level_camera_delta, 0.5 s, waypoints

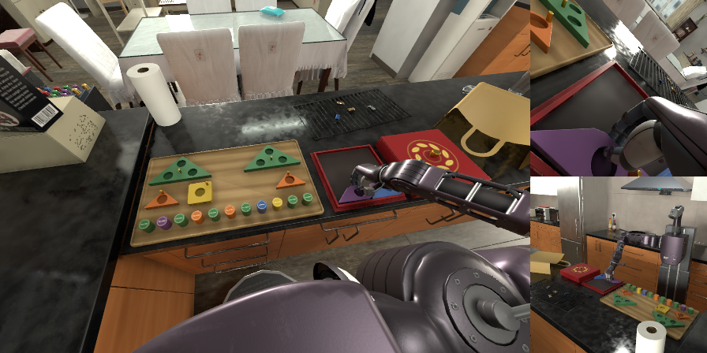R 305 517 317, 5 100 -3, -19 4 98, 5, tips 14 28 105, 19 47 105, 5 46 104, -9 36 47, -18 36 43. Base. Head -19 56. Camera 545, 0 83 56, 100 0 0

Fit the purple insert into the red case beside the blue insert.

R501501499500500500495t501512496i500496498m499493497r500500500l500500500 B500500500 E501500
